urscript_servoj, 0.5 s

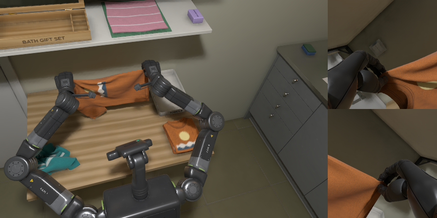R joints 137 38 -75 91 -129 74 -126, 685 -172 335, 63 0 -77, 77 0 63, 0, tips 16 46 121, 22 60 126, 5 58 125, -13 53 122, -28 55 109. L joints 138 41 -77 92 53 -72 52, 686 195 334, 64 0 -77, -77 1 -64, 0, tips 16 -45 122, 20 -59 125, 4 -59 125, -13 -53 122, -27 -56 109. Torso joints 86. Base. Camera -260 124 1244, 58 -26 -77, -31 -95 9
servoj([2.3843, 0.6628, -1.3139, 1.5926, -2.2531, 1.2965, -2.2021]) # right
rq_move(255) # right
set_thumb([0.016, 0.046, 0.121]) # right
set_index([0.022, 0.060, 0.126]) # right
set_middle([0.005, 0.058, 0.125]) # right
set_ring([-0.013, 0.053, 0.122]) # right
set_little([-0.028, 0.055, 0.109]) # right
servoj([2.4029, 0.7192, -1.3430, 1.5980, 0.9259, -1.2482, 0.9046]) # left
rq_move(255) # left
set_thumb([0.016, -0.045, 0.122]) # left
set_index([0.020, -0.059, 0.125]) # left
set_middle([0.004, -0.059, 0.125]) # left
set_ring([-0.013, -0.053, 0.122]) # left
set_little([-0.027, -0.056, 0.109]) # left
set_torso([0.086])
set_base([0.000, 0.000, 0.0000])

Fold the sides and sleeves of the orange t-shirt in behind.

servoj([2.3784, 0.6392, -1.3173, 1.5408, -2.2999, 1.2420, -2.2084]) # right
set_thumb([0.019, 0.067, 0.110]) # right
set_index([0.021, 0.043, 0.119]) # right
set_middle([0.005, 0.050, 0.121]) # right
servoj([2.3888, 0.6974, -1.3384, 1.5490, 0.8729, -1.1926, 0.9017]) # left
set_thumb([0.019, -0.067, 0.111]) # left
set_index([0.020, -0.043, 0.119]) # left
set_middle([0.004, -0.051, 0.122]) # left
